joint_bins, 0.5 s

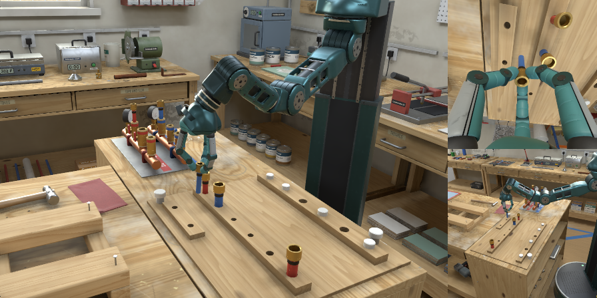R joints 10 65 56 -26 -88 -145, 683 -152 157, 0 -1 -100, -62 78 -1, 13, tips 0 -15 151, 12 7 151, -13 8 153. Torso joints 625. Base. Camera 1510 380 594, -81 -46 -37, -50 87 3

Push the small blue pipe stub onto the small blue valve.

165 127 147 127 112 120 59 128 128 128 128 129 128 128 129 127 128 128 128 128
